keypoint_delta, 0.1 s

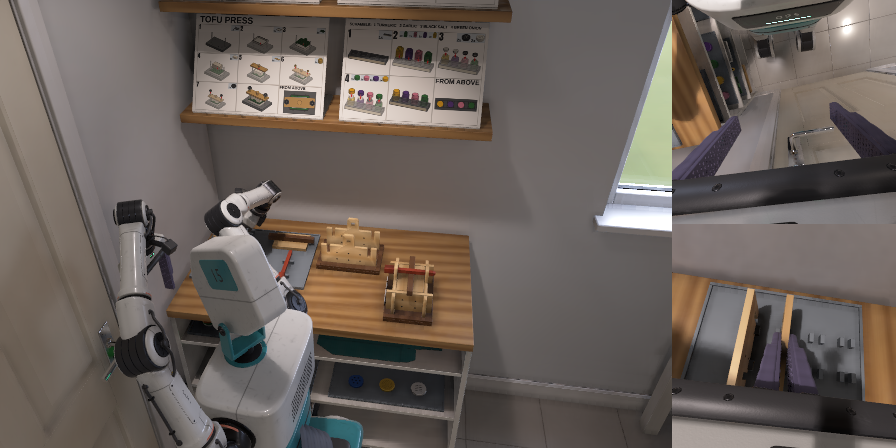R -380 1172 1577, -58 81 10, 16 0 99, 9. L -450 927 991, 0 100 0, -24 0 -97, 128. Base. Camera 1242, -1 58 82, 100 1 0

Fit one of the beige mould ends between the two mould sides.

R501479499501500511499500493 B500500500
